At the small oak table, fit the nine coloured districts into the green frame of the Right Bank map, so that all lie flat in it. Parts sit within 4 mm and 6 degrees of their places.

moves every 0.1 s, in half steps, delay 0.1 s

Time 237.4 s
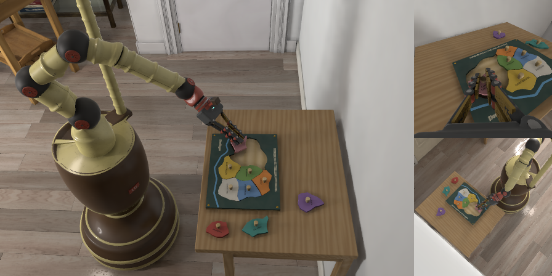C550 R507797496571557458449501414013e373696516

R496506500
R496504500
R496504500
R498502500
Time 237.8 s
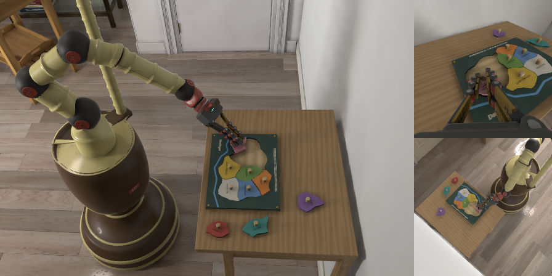C550 R506798496571557458449501414013e374697516

R498502500
R496500501
R492498503
R492498503
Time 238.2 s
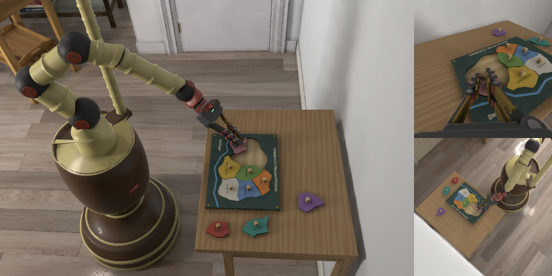C550 R506799496571557458449501414013e374697516

R496502501
hold
hold
hold
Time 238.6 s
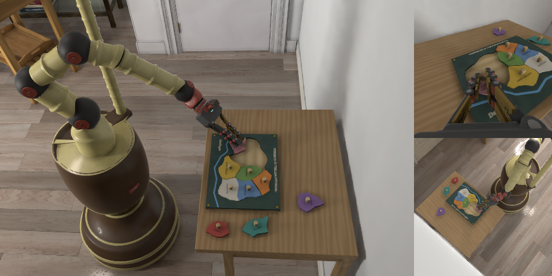C550 R506800496571557458448501414013e374698516

R496496500500502500515
hold
hold
hold
hold
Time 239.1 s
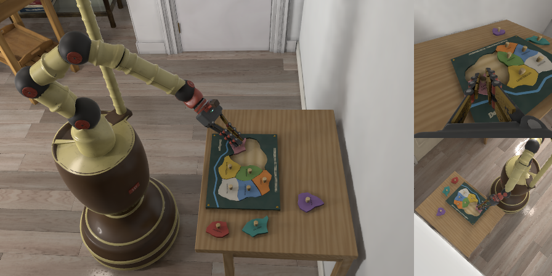C550 R506800496570557457448501415019e374698516

hold
hold
hold
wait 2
R498486500
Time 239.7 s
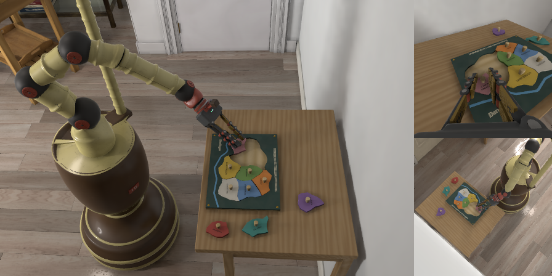C550 R506800496570557458448501415028e374698516

R498474500
R505458493502502500500
R514448482500508500540
R537454458500520500540
